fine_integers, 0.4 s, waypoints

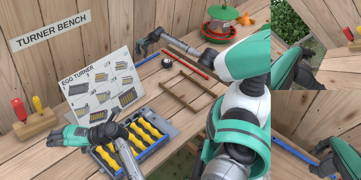R 584 -561 86, -2 0 -100, 90 -44 -2, 28, tips 15 25 124, 23 68 125, 6 68 126, -10 40 66, -22 39 60. L 537 303 321, 42 8 -90, -89 -15 -43, 96, tips 15 12 123, 21 -106 124, 4 -106 125, -13 -107 122, -28 -104 102. Base. Camera 127 743 1123, 26 -67 -70, -93 -37 1
58399,-56124,8570,-26550,-16551,205,2839,1482,2476,12430,2329,6797,12515,598,6832,12563,-1010,3985,6577,-2153,3933,5965,53650,30296,32135,-21196,17803,-3932,9600,1509,1198,12309,2110,-10566,12423,399,-10620,12530,-1253,-10691,12154,-2812,-10438,10222,0,0,0

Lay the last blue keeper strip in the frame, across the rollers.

59396,-57435,6068,-26671,-16599,252,2814,1496,2440,12432,2327,6816,12588,549,6804,12548,-1012,3988,6591,-2145,3869,5987,53629,30354,32117,-21274,17836,-3871,9600,1504,1198,12309,2112,-10565,12424,399,-10619,12530,-1256,-10691,12154,-2814,-10436,10223,-15,70,3
